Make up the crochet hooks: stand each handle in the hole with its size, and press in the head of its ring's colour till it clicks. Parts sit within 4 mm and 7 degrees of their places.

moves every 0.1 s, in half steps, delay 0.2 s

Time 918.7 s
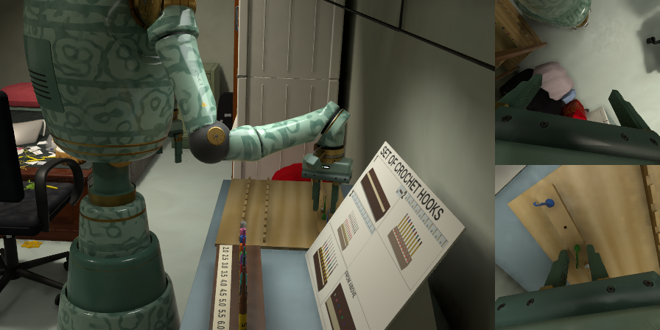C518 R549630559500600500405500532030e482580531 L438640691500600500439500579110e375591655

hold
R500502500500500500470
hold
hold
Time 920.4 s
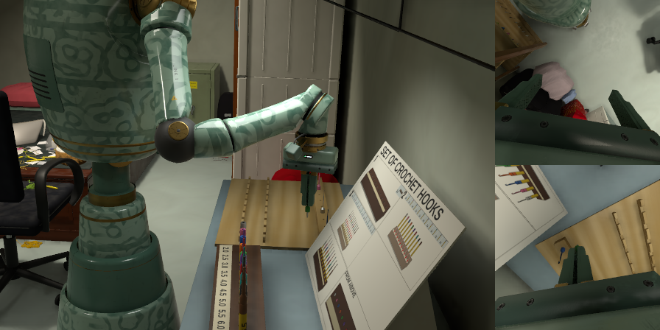C518 R532615530500600501405500530002e461573512 L438640691500600500439500579110e374591655

R429480378498496500500e425478483
R431478378e432478486
R431478380498498500500e442478489
R433478383498498502500e455480491
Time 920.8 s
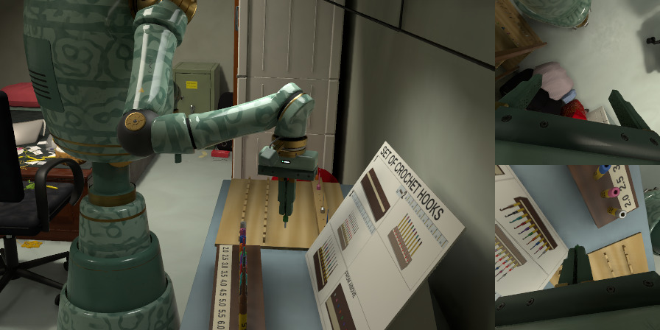C518 R518611505500600501404500527002e445569508 L438640691500600500439500579110e374591655

R436480391e465482492
R447486410500498500500
R459490432
R475492459
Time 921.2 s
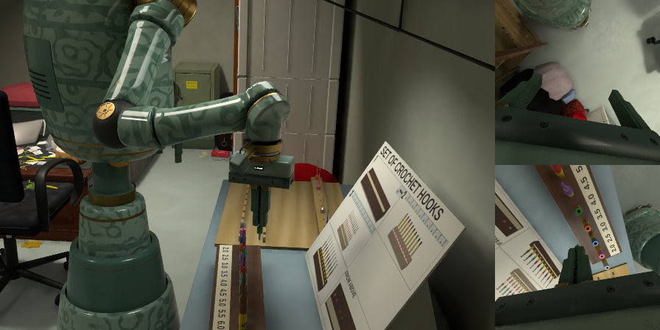C518 R505607482500600501403500526002e438565506 L438640691500600500439500579110e375591655

R487496479
R495498491
hold
hold
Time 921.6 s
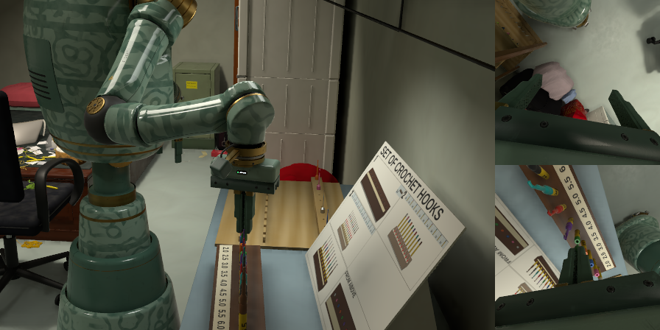C518 R501605475500600501403500525002e436564506 L438640691500600500439500579110e375591655

hold
R502508502
R502516504
R502520502
R500520500
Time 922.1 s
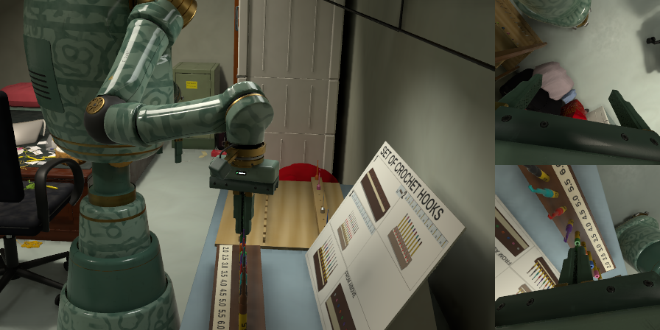C518 R501606475500600501403500525002e437565506 L438640691500600500439500579110e375591655

R500524500e508520517
R498528500e509522521
R500528500
R500526500
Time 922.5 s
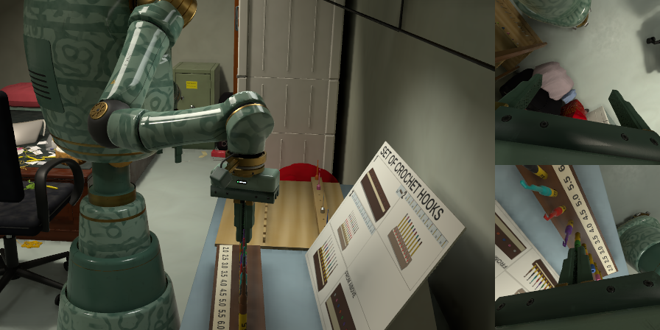C518 R501610475500600501403500525002e437567508 L438640691500600500439500579110e375591655

R500526502
R500524500
R500516500
R500506500
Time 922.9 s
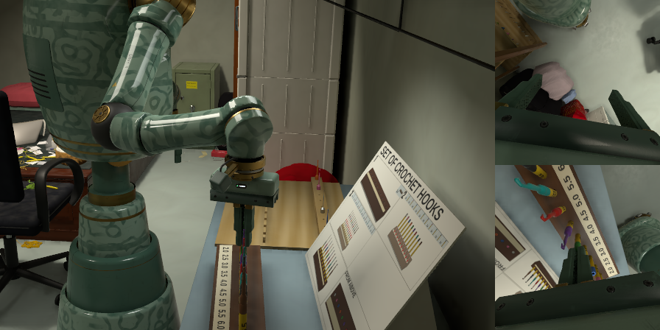C518 R501611475500600499403501525002e438568510 L437640691500600500439500579110e374590655

R500498500
R500490502
R500490502500500500500
hold
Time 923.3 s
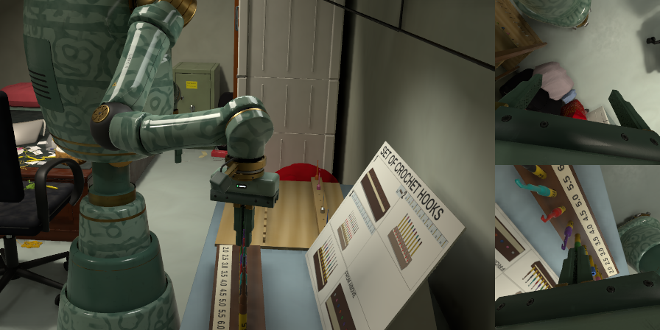C518 R501611475500600501403500525002e438567509 L438640691500600500439500579110e374591655

R500498500
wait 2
R500502500
R500506500500500500515
R500506500
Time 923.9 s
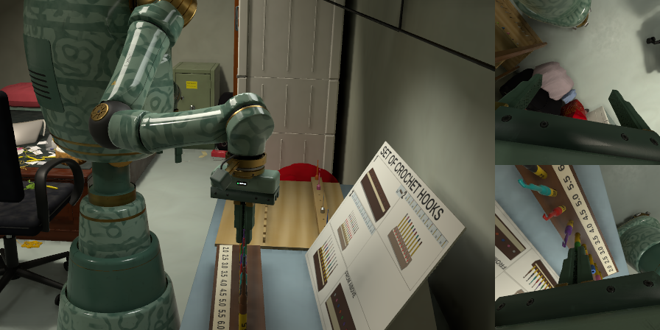C518 R501610475500600500403500525002e438567508 L438640691500600500439500579110e374591655

hold
hold
R500498502
R504494514
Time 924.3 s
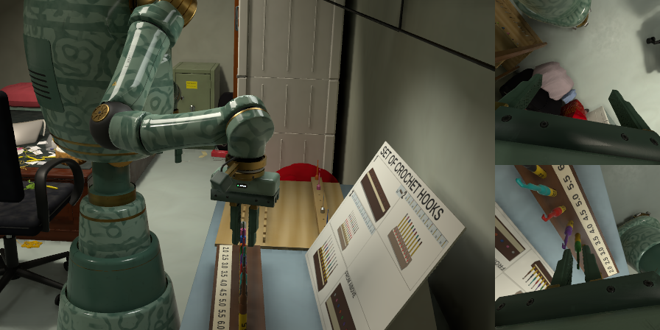C518 R501611475500600500403500525017e438567509 L438640691500600500439500579110e374591655

R508490531e496502502
R520488568e497504504
R532490601e500504504
R541496622e508504501
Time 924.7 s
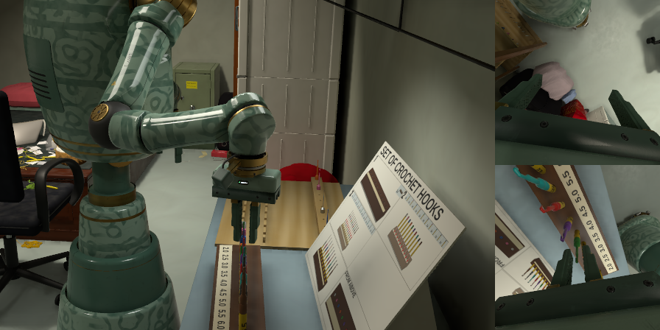C518 R502610479500600500403500526017e437568509 L438640691500600500439500579110e375591655

R542500630e520506500
R545504634502502500500e532508498
R545506634e546508496
R547506635502502500500e560510497
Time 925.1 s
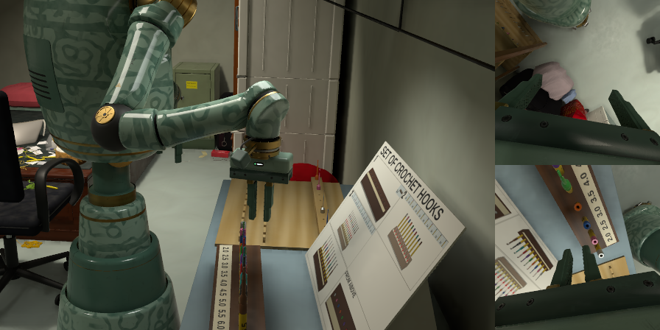C518 R510609504500600500403500526017e441569509 L438640691500600500439500579110e375591655

R545504636502502500512e574510499
R545504634502502500500e587512505
R547506633502502500500e596512514
R547504633502502500500e606512525
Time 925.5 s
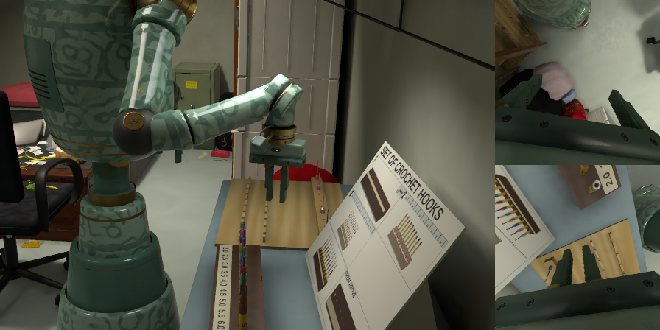C518 R520610532500600500404500527029e455571509 L438640691500600500439500579110e375591655

R547504633502502500500e610512539
R545504634502502500500e607514553
R547504633502502500500e602516572
R547504633502502500500e592518590
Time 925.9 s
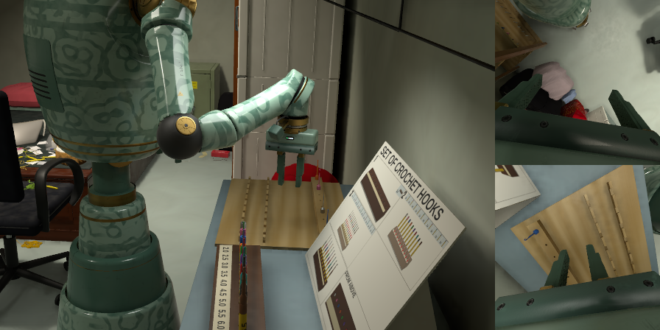C518 R529612559500600500404500529029e477573516 L438640691500600501439500579110e374591655

R547504635e579518605
R545504636502502498500e567516617
R545504636502504498500e556512626
R547506635e544506632
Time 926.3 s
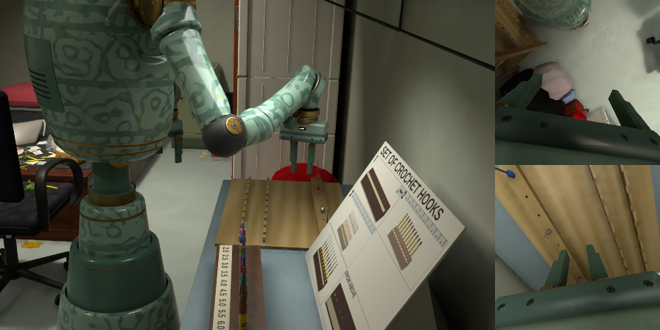C518 R538613587499600500405499530029e494577537 L438640691500600500439500579110e374590655

R547510633e536496633
R542530626
R536550614
R529560585
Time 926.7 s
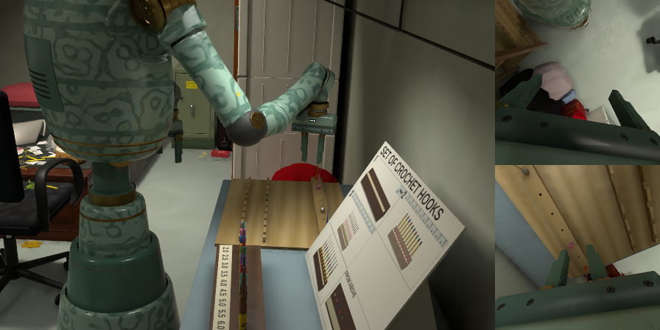C518 R548615614499600500405499532029e502576563 L438640691500600500439500579110e374590655

R521558556
R512542529
R504526514
hold
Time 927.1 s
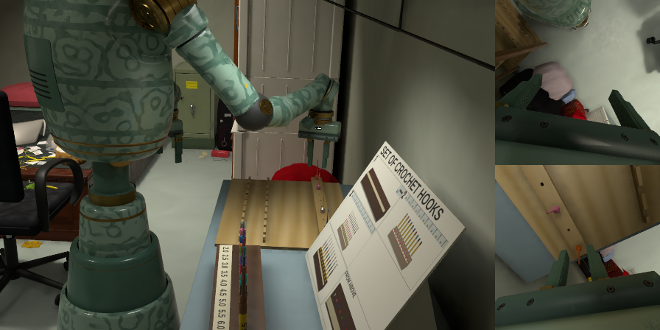C518 R553627630499600500405499532029e505572576 L438640691500600500439500579110e374590655

hold
R502500500
hold
hold
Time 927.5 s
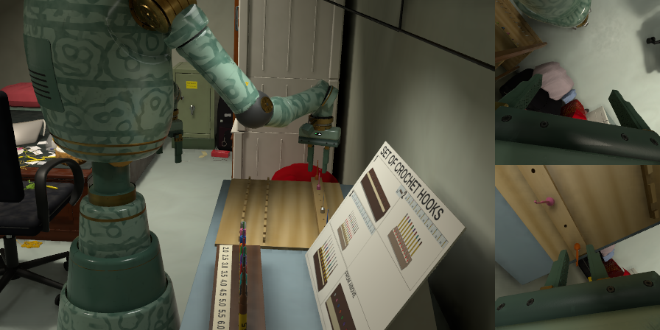C518 R553629631500600500405500531029e505572577 L438640691500600500439500579110e374590655

R498506498
R498512498
hold
R500502500500502500470
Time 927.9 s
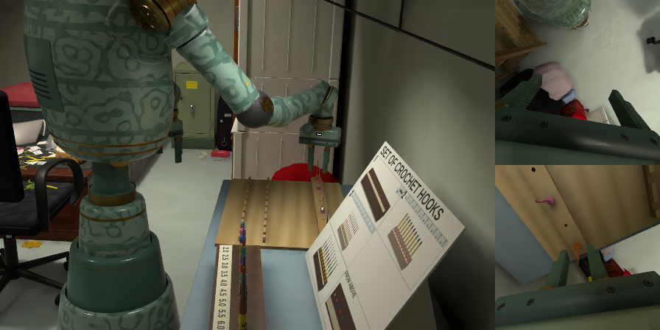C518 R553630631500600500405500531029e505573577 L438640691500600500439500579110e374590655

hold
hold
hold
R498498500
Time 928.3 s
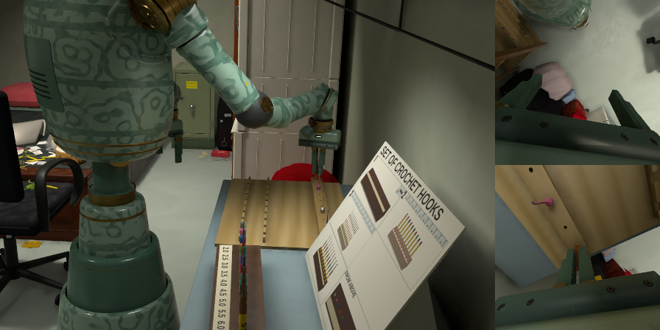C518 R553631631500600500405500532002e505573577 L438640691500600500439500579110e374590655

R498488500
R498474496
R489454477
R474442455
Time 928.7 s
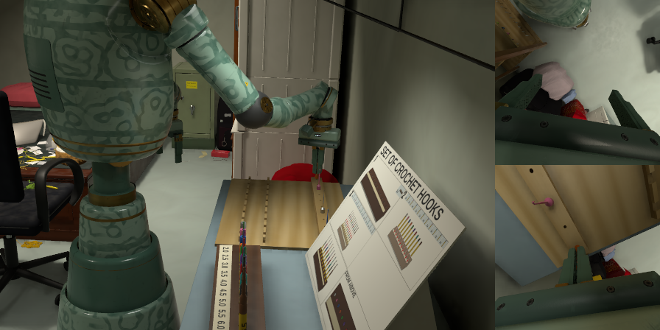C518 R553629630500600500405500532002e504573576 L438640691500600500439500579110e374590655

R454450421
R437468393498498502500
R429480378
R428482376498498502500
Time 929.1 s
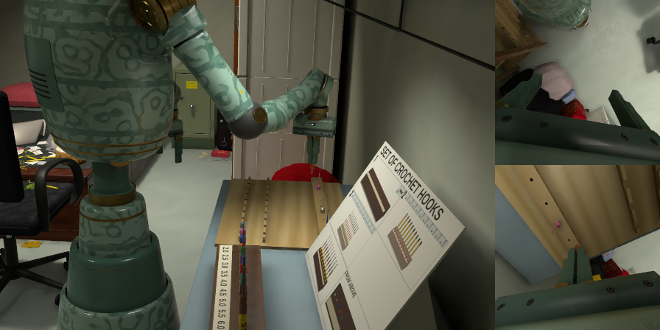C518 R544619616501600501405501532002e498579561 L438640691500600500439500579110e374590655

R426484376498498502500
R426484376e444486370
R426484376498498502500e433478377
R426484376498498502500e419470383
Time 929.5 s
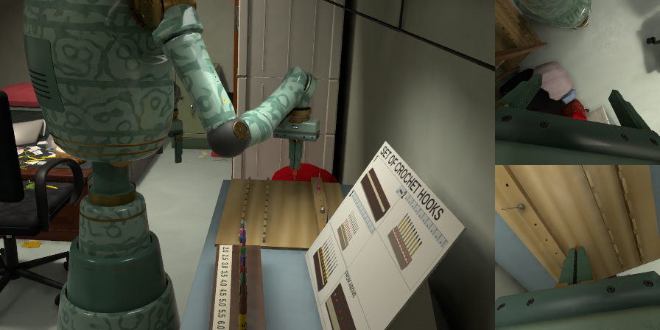C518 R530615591501600501405501531002e488579534 L438640691500600500439500579110e374591655

R430484374498498502500e407464395
R438484371498498502500e390462411
R449484367e383462432
R459484364498498500500e379464452
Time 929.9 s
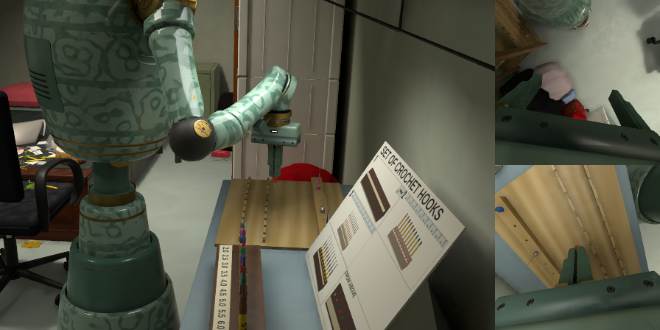C518 R516612565500600501404500529002e468573512 L438640691500600500439500579110e374591655

R467484361498498500500e387466469
R473484358498498500500e399468482
R477484358498498500500e416472492
R477484358498498500500e431476498
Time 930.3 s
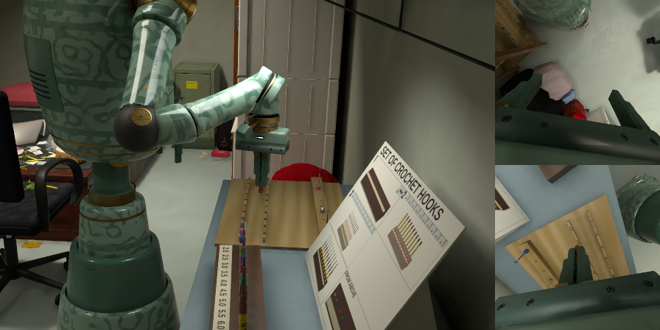C518 R509608537500600501404500527002e444566505 L438640691500600500439500579110e374591655

R477484358e446480501
R479484358498498500500e462482501
R479486360e476486499
R478488368e488490497
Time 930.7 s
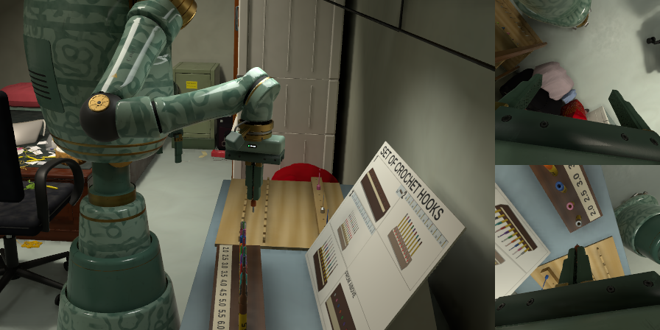C518 R504605508500600501403500526002e433561505 L438640691500600500439500579110e375591655

R481498392
R486506419
R492512453
R497512476
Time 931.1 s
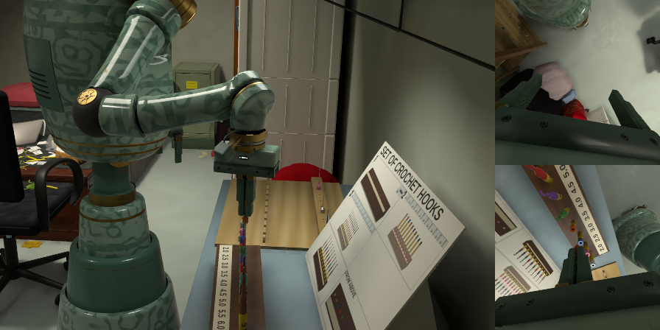C518 R501604486500600501403500526002e432560505 L438640691500600500439500579110e374591655

hold
hold
hold
R500508502
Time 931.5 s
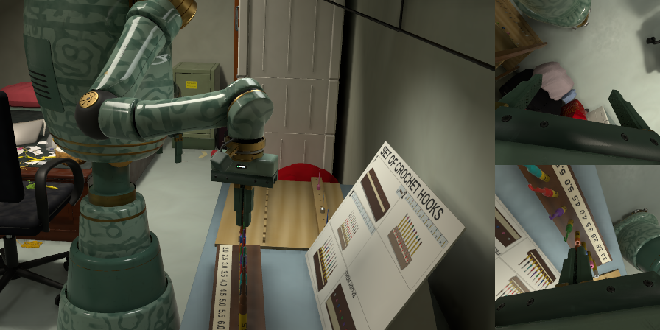C518 R500605483500600500403500526002e432561505 L438640691500600500439500579110e374591655

R500516502
R500520502
R500520502
R498522502e504520518
R498526500e506522519
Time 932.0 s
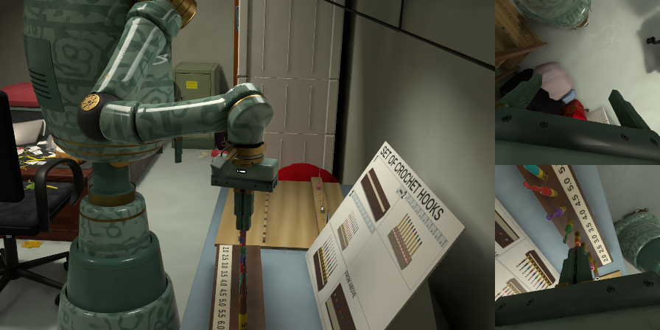C518 R501608483500600500403500526002e433564507 L438640691500600500439500579110e374591655

R500526500e506520517
R500524500
R500524500
R500522498
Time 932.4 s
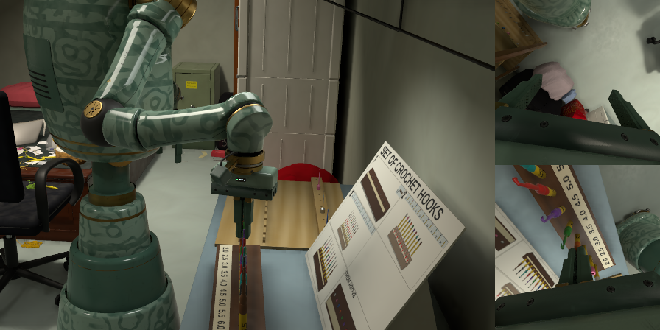C518 R500611483500600500403500526002e434566509 L438640691500600500439500579110e374590655

R500514498
R498504500
R498496500
R500490500
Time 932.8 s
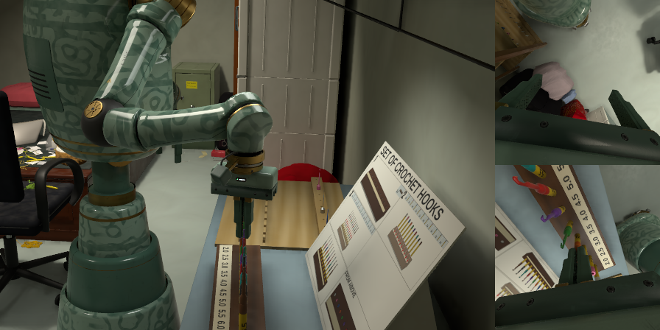C518 R500611483500600500403500525002e433566509 L438640691500600500439500579110e374591655

R500490500
hold
hold
R500498500
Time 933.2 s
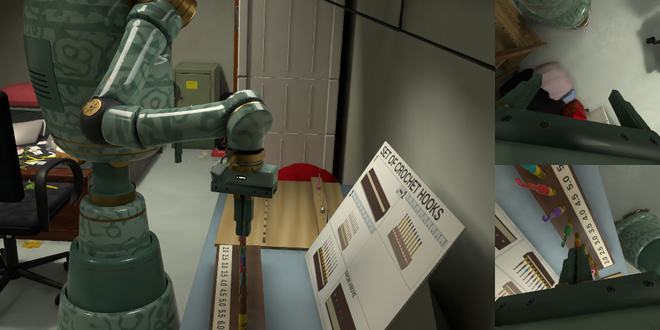C518 R500610483500600500403500526002e433565508 L438640691500600500439500579110e374591655

hold
R500502500
R500506500500500500516
R500506500
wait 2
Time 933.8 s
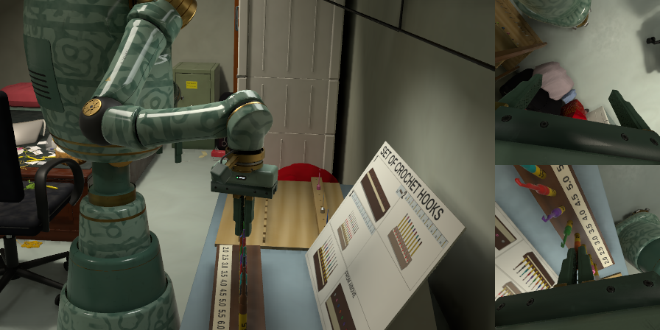C518 R500611483500600500403500526018e433565508 L438640691500600500439500579110e374591655

R500498502
R506494513
R514490529e506500497
R537488558e521502493
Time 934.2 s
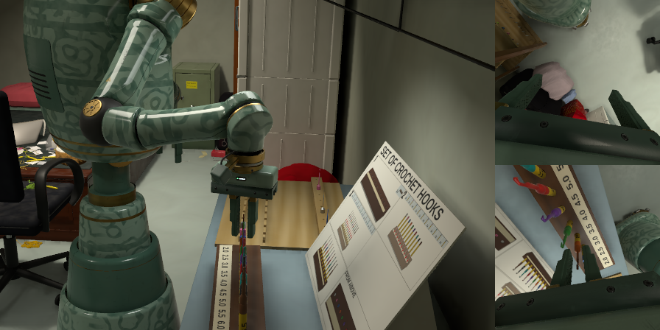C518 R501611484500600500403500526018e433565508 L438640691500600500439500579110e374591655

R563492585e543502487
R583498601500502500500e564504482
R591504604500504500512e583508486
R593506603500506500500e594508493
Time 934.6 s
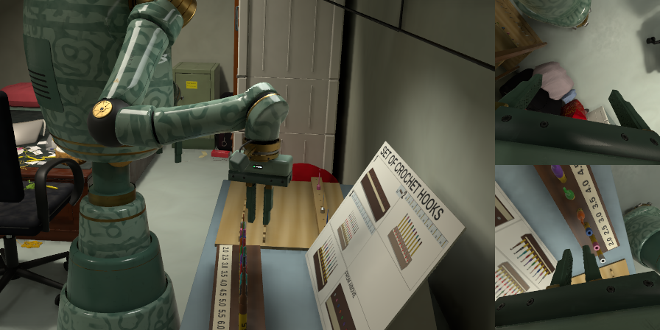C518 R512609500500600500403500526018e441566506 L438640691500600500439500579110e374591655

R593508605e603508500
R593510605502504500500e608508509
R593516601502504500500e608512523
R586536592502506498500e594522543
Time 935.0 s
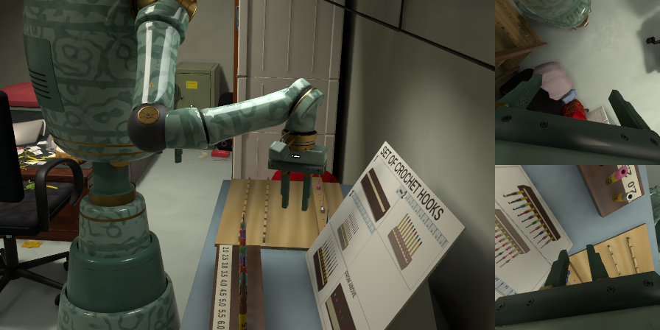C518 R531611521499600499404500529030e462567506 L438640691500600500439500579110e374591655

R572562580e572534560
R547574555e540538560
R526572529e514532547
R509552509e499520528
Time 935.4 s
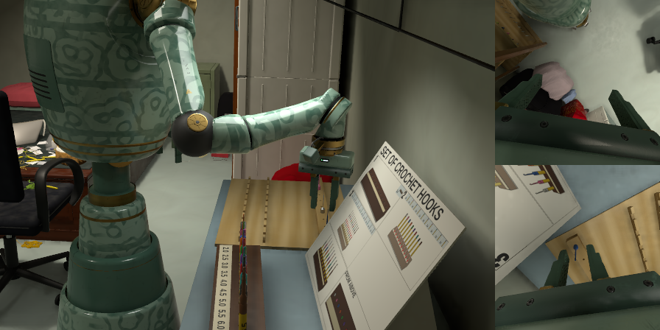C518 R546622537499600500405500532030e477573516 L438640691500600500439500579110e374591655

R502530502
hold
R498504500
hold
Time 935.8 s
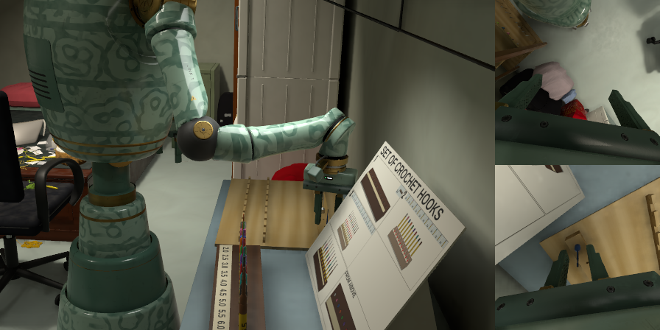C518 R547630538500600500405500532030e477575520 L438640691500600500439500579110e374591655

R500500500
hold
R500504500
R500510500
hold
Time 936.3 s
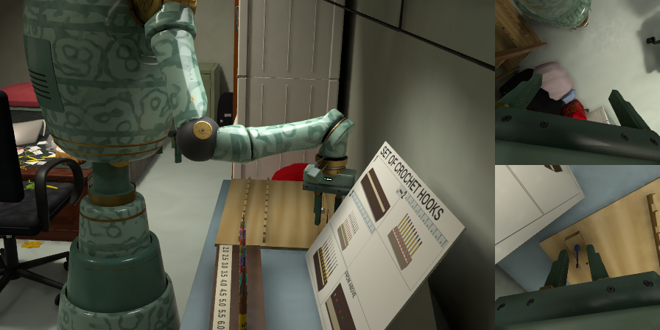C518 R547630538500600500405500532030e477575520 L438640691500600500439500579110e374591655

R500502500500500500470
hold
hold
hold
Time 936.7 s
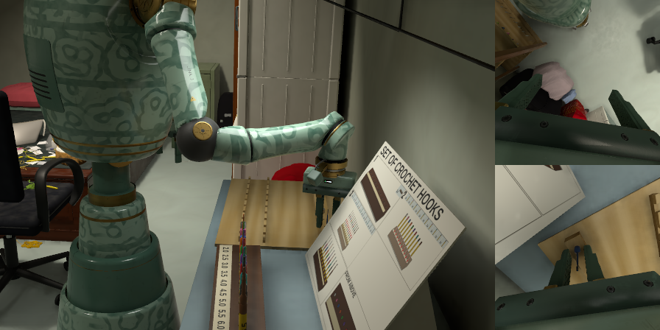C518 R547631538500600500405500532002e477576520 L438640691500600500439500579110e374591655

R500498500
R500488500
R500470500
R495440495
R484416484e497472462
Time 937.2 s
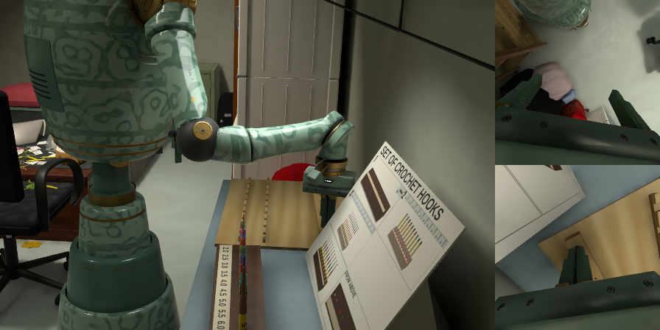C518 R548629538500600500405500532002e477575519 L438640691500600500439500579110e374591655

R452424453500498502500e464470450
R422444425e425474445
R404464405500496502500e399478452
R399474400500494502500e391482467
